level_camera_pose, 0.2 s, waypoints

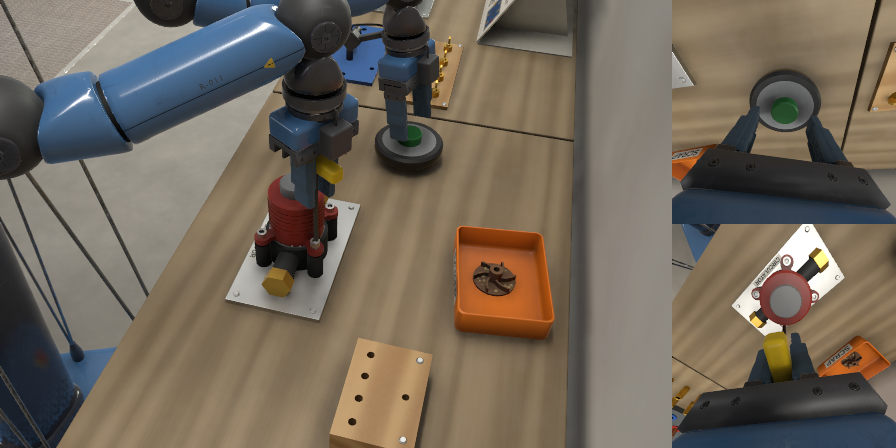R -18 552 631, 0 100 0, 73 0 68, 22. L 129 639 899, 13 99 -9, 55 0 83, 66. Base. Camera 711, 1 70 72, 100 -2 0
R496638408500600500573500568022 L532660475513599491555500583066 B500500500

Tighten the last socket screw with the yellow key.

R496638407500600500494500600000 B500501500
